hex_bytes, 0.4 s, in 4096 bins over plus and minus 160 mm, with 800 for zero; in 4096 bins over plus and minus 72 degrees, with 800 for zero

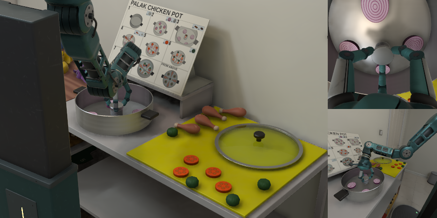R -181 919 1830, 0 100 0, 90 0 -44, 49, tips 0 -31 152, 28 16 152, -29 17 152. Base. Camera 978, 0 46 89, 100 -1 0

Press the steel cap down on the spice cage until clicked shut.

8008007FB800800800C5D800800800800800800800800800800800800
